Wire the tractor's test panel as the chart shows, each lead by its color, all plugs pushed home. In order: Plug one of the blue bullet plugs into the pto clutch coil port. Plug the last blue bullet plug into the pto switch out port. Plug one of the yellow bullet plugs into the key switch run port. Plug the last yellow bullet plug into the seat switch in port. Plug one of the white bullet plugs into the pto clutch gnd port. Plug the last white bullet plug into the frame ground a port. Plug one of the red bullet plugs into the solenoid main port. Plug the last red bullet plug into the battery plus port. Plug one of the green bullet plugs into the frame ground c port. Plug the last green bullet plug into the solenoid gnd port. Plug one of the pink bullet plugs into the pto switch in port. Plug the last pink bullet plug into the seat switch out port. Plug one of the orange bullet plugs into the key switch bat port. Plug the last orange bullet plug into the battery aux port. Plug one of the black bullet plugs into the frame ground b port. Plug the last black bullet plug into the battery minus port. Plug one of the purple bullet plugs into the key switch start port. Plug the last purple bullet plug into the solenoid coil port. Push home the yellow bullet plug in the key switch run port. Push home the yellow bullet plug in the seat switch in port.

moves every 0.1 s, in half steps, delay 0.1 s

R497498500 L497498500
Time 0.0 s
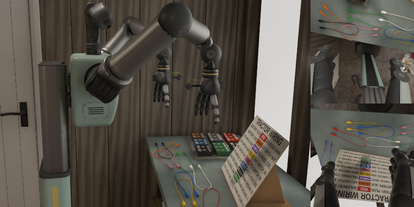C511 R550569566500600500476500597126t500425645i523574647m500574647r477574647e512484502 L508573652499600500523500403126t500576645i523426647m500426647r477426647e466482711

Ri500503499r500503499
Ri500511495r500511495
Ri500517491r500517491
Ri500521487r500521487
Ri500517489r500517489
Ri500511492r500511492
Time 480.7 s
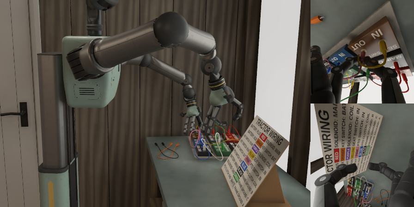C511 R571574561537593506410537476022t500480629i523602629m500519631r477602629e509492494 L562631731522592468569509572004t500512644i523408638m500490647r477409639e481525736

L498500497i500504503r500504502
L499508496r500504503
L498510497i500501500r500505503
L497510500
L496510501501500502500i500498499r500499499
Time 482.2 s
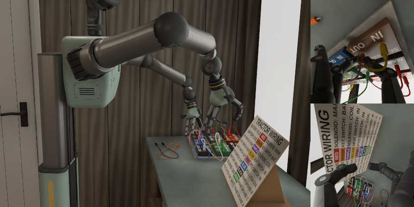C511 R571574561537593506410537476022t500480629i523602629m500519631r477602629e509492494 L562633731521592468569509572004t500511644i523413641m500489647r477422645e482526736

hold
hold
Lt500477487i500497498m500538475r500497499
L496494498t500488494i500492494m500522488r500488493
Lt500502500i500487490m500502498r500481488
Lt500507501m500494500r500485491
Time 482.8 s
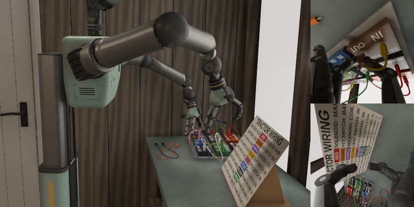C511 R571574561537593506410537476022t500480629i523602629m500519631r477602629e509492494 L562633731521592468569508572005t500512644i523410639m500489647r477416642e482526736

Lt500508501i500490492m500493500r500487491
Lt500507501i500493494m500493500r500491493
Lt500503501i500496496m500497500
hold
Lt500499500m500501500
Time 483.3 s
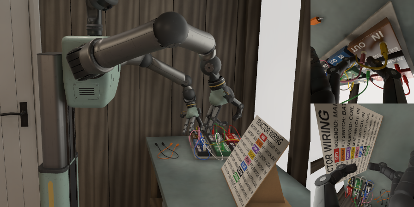C511 R571574561537593506410537476022t500480629i523602629m500519631r477602629e509492494 L562633731521592468569509572020t500520645i523398630m500482647r477399630e482526736

Lr500499499
hold
hold
L496490498
L496484498
L499486498
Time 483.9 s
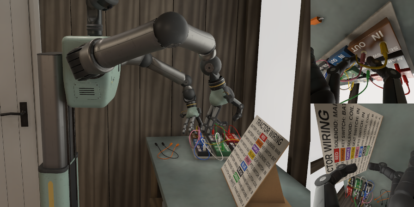C511 R571574561537593506410537476022t500480629i523602629m500519631r477602629e509492494 L562631731521592469569509572019t500519645i523398629m500483647r477398629e481525736

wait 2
L498498497
Lt500498500m500502500
Lt500495500m500505500
Lt500495500
Lt500495500m500505500
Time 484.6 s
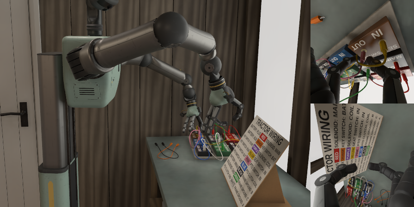C511 R571574561537593506410537476022t500480629i523602629m500519631r477602629e509492494 L562631731521592468569509572014t500516645i523398629m500485647r477397629e481525736

Lt500495500m500505500
Lt500499500m500505500
Lt500494498i500500501m500509497r500501501
Lt500483492i500504503m500525487r500504504
Lt500473485i500506505m500538475r500506505
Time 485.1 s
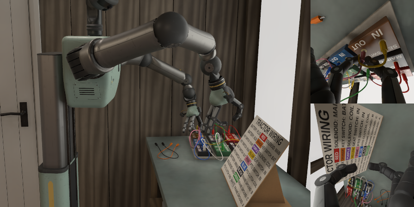C511 R571574560537593506410537476022t500480629i523602629m500519631r477602629e509492494 L562631731521592468569509572006t500513645i523398630m500489647r477398630e481525736

Lt500471483i500506505m500541471r500506505
Li500506505r500506505
Li500506505r500506505
Li500507505r500507505
Li500507504
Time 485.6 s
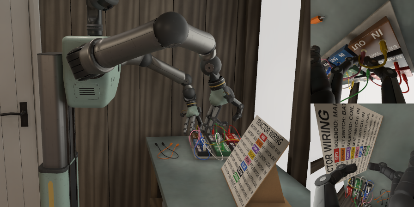C511 R571574561537593506410537476022t500480629i523602629m500519631r477602629e509492494 L562631731521592468569509572004t500512644i523408637m500490647r477408638e481525736

Li500507504
Li500507504r500504502
Li500507504r500505503
L496494498i500507504r500505503
Li500506503r500505503
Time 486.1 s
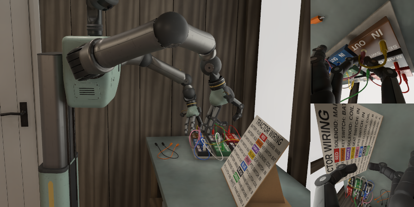C511 R571574561537593506410537476022t500480629i523602629m500519631r477602629e509492494 L562631731521592468569509572004t500512644i523419644m500490647r477415642e481525736

hold
hold
L499502496
L499508496
L497508500
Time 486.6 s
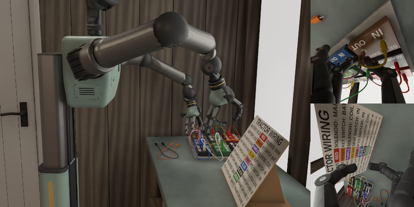C511 R571574560537593506410537476022t500480629i523602629m500519631r477602629e509492494 L562631730522592468569508572004t500511644i523422645m500489647r477418644e482526736

R499500498
L496508501
L494510499
L494518499
L496526498
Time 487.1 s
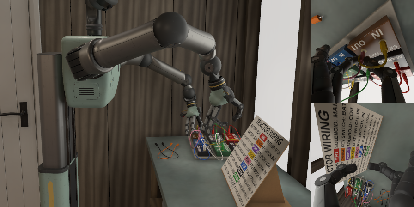C511 R571574560537593506410537476022t500480629i523602629m500519631r477602629e509492494 L562632731522592468569508572004t500510643i523422645m500489647r477418644e482526736

L496526498
hold
L493496497
L492486499e500488500
L493488497
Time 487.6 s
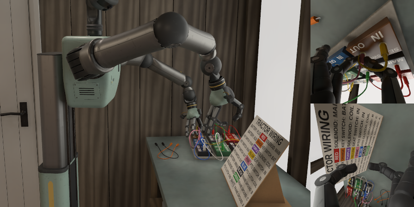C511 R571575561537593506410537476022t500480629i523602629m500519631r477602629e509492494 L562634731521592468569509572004t500511644i523422645m500489647r477418644e483526736

hold
hold
hold
L496494498
Lt500474485m500540471
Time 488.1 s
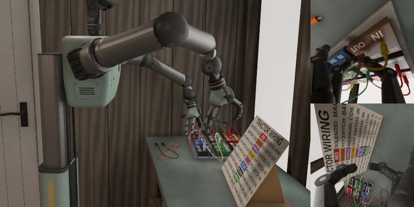C511 R571574560537593506410537476022t500480629i523602629m500519631r477602629e509492494 L562633731522592468569508572004t500511644i523422645m500489647r477418644e482525736

Lt500482491i500494497m500531481r500495497
Lt500497498i500486492m500511494r500489493
Lt500508501i500482489m500495499r500482487
Lt500509501i500483489m500492499r500485489
Lt500509501i500488491m500491500r500489491
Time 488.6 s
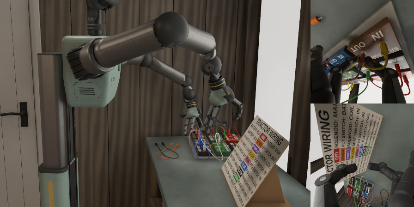C511 R571574560537593506410537476022t500480629i523602629m500519631r477602629e509492494 L562633731521592468569509572013t500516644i523405635m500486646r477403634e482525736

Lt500505501i500493494m500494501
Lt500502500m500498500
L497494500i500498498m500501500
L497472500m500501500
L497450500
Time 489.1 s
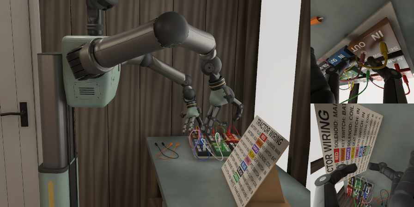C511 R571575561537593506410537476022t500480629i523602629m500519631r477602629e509492494 L562629731521592468569509572022t500521645i523398629m500481646r477398629e481524736

L497444500
L497452500
L497472500
hold
L499498498
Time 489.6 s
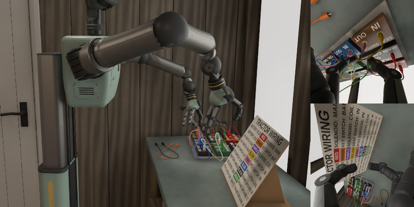C511 R571574560537593506410537476022t500480629i523602629m500519631r477602629e509492494 L562621731522592469569508572022t500521645i523398629m500481647r477398629e479521738

hold
hold
hold
L499506496
L500518493
L501530492
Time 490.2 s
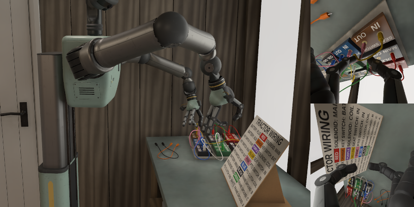C511 R571574560537593506410537476022t500480629i523602629m500519631r477602629e509492494 L562623731521592468569508572022t500521645i523398629m500481647r477398629e480522737

L501536494
L499530496
L498520497500498500500
L496508498
hold
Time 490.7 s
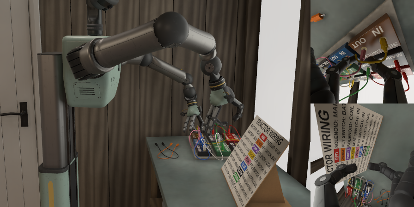C511 R571574560537593506410537476022t500480629i523602629m500519631r477602629e509492494 L562631730521592468568509572022t500521645i523398629m500481647r477398629e482525736

hold
Lt500497500m500503500
Lt500495500m500505500
Lm500505500
Lt500495500m500505500
